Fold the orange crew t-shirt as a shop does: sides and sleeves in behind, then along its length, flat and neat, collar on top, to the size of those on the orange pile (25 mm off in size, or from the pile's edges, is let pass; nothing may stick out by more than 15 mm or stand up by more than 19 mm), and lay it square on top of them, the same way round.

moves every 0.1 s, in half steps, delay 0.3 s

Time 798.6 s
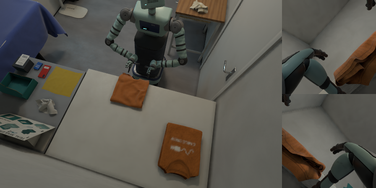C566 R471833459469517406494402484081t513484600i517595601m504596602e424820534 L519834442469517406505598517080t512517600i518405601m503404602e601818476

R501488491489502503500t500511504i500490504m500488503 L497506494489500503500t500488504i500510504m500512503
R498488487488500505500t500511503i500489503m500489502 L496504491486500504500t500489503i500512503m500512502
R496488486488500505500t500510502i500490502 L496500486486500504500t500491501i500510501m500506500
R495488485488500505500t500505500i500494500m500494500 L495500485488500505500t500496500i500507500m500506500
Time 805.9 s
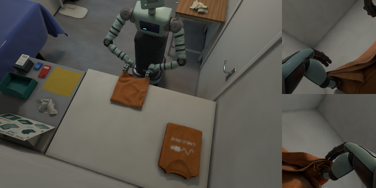C566 R466819441468507405497400494031t513517604i518560605m504562605e423811523 L514825429469506405502600506045t513490604i518433605m504432605e596813471

R501504503t500504500i500495500m500496500 L501520505494500503500
R501504503t500504500i500495500m500496500 L501518505495500501500e484510507
R500502500t500504500i500495500m500496500 L503516506495500501500
R500502500t500504500i500495500m500496500 L502514508495500501500
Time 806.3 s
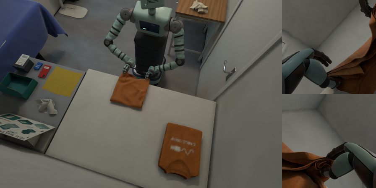C566 R465820441469507405497400494022t513521604i518555605m504557605e423812524 L515830430469501405501600501045t513490604i518433605m504432605e594818474

Rt500504500i500494500m500496500 L502512508
Rt500504500i500494500m500496500 L501506505497500501500
Rt500504500i500494499m500496500 L501502503
Rt500505500i500494499m500496500
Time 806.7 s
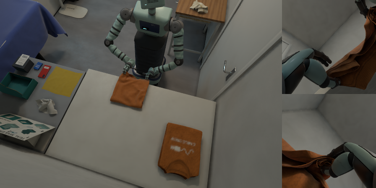C566 R465822441468507405497400494012t513526604i518548606m504552605e424813524 L515835431469496405499600496045t513490604i518433605m504432605e592820476

R500496500t500505500i500494498m500496500
Rt500506499m500496500
Rt500506499m500495500
Rt500503499i499499500m500495500
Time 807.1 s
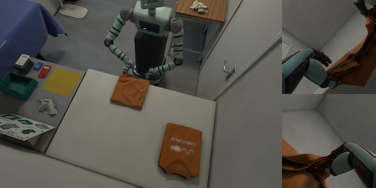C566 R465822441469507405497400494004t513529605i518543606m504548605e424813524 L515836431469495405499600495045t513490604i518433605m504432605e591821477

Rm500494500
R500498500m500494499
Rt500509497i499495498m500498498
Rt501519494i499489496m500496497
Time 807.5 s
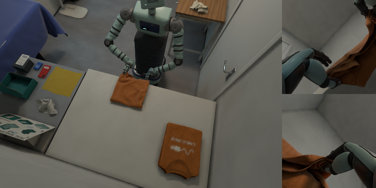C566 R465822440469507405497400494002t513528605i518544606m504544606e424813524 L515836431469495405499600495045t513490604i518433605m504432605e591821477

Rt502528489i498484492m500494495
Rt503529487i498482491m500492495
hold
hold
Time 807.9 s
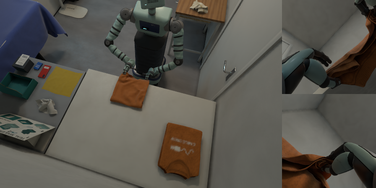C566 R465822440469507405497400494001t513529605i518543606m504542605e424813524 L515836431469495405499600495045t513490604i518433605m504432605e591821477

hold
L503496499
L502496497
L500492496
L499486497
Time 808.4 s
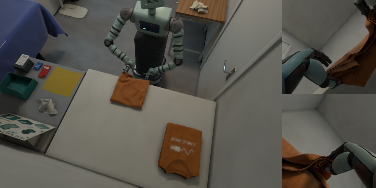C566 R465822440469507405497400494000t513530605i517543606m502542605e424813524 L515836431469495405499600495045t513490604i518433605m504432605e591821477

L500482500
L502482501
L502480501503500499500
L500478500505500499500
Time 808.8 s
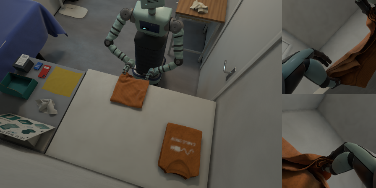C566 R465822440469507405497400494000t513530605i517543606m502542605e424813524 L515834430469495405499600495045t513490604i518433605m504432605e591820476

L499478502
L499478502503500499500
L500478500505500499500
L499478497508500498500
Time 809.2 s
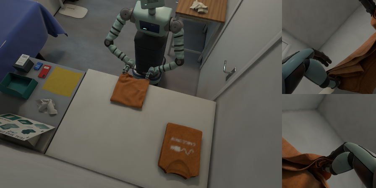C566 R465822440469507405497400494000t513530605i517543606m502542605e424813524 L515831430469498405499600498045t513490604i518433605m504432605e593818474

L499478497506500497500e504480484
L499478497505500499500
L499478497505500499500
L499478497505500499500
